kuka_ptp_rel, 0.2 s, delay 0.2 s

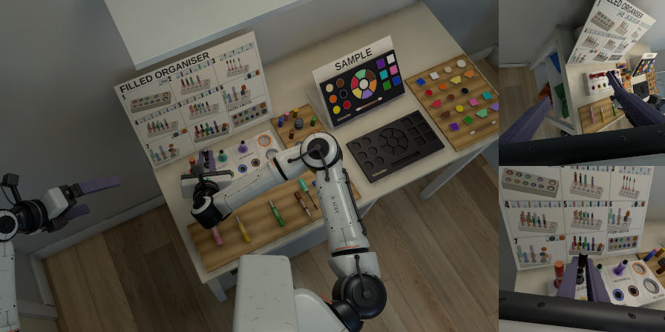R joints 95 31 -112 109 -143 94 -63, 585 -227 122, 70 -43 -57, -53 -85 0, 16. L joints 93 29 -75 62 116 -78 24, 607 65 262, 9 -67 -74, -21 -74 64, 128. Torso joints 330. Base. Camera 105 -12 1284, 30 -23 -92, -62 -78 -1

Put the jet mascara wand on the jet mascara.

R: PTP_REL {A1 -0.74, A2 -0.25, A3 -0.44, A4 -0.45, A5 -0.69, A6 -0.33, A7 0.53}
R: GRIP(0.0)
